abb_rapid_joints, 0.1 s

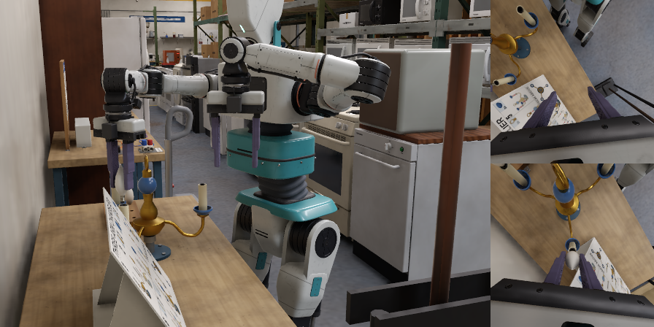R joints 95 -5 -88 46 -88 95 -152, 561 22 257, 0 0 -100, -39 92 0, 33. L joints 112 60 -91 117 -72 101 -77, 380 260 329, 0 0 -100, -71 71 0, 78. Torso joints 396. Base. Camera 1129 1210 597, -62 -76 -22, -77 63 0
T_ROB_R: MoveAbsJ [95.1,-4.7,-87.6,45.8,-87.8,95.0,-152.3], vmax, fine, tool0;
T_ROB_R: g_MoveTo 33.3;
T_ROB_L: MoveAbsJ [112.0,60.1,-91.1,116.9,-72.0,100.8,-76.7], vmax, fine, tool0;
T_ROB_L: g_MoveTo 77.9;
Set_torso [396.0];
Set_base [0.0,0.0,0.0];

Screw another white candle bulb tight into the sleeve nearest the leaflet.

T_ROB_R: MoveAbsJ [94.7,-4.3,-87.8,46.6,-88.0,94.6,-151.9], vmax, fine, tool0;
T_ROB_R: g_MoveTo 25.0;
